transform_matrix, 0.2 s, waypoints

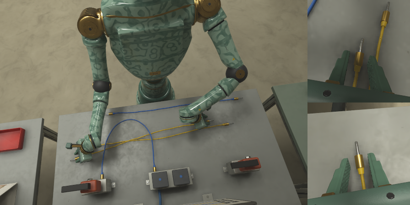R 485 -469 30, 14 -65 -75, -98 -21 0, 32. L 385 247 30, -5 61 -79, 100 8 1, 32. Base. Camera 707 -40 1083, -41 1 -91, 13 99 -5
right matrix: 0.156 -0.978 0.139 0.485 -0.733 -0.209 -0.648 -0.469 0.663 0.000 -0.749 0.030; gripper: 0.032
left matrix: -0.068 0.997 -0.045 0.385 0.788 0.082 0.610 0.247 0.612 0.006 -0.791 0.030; gripper: 0.032
base: 0.000 0.000 0.000

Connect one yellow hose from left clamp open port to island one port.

right matrix: 0.162 -0.978 0.130 0.485 -0.734 -0.207 -0.647 -0.468 0.659 0.009 -0.752 0.021
left matrix: -0.082 0.995 -0.051 0.386 0.789 0.096 0.607 0.247 0.609 0.009 -0.793 0.021
base: -0.001 0.000 0.000
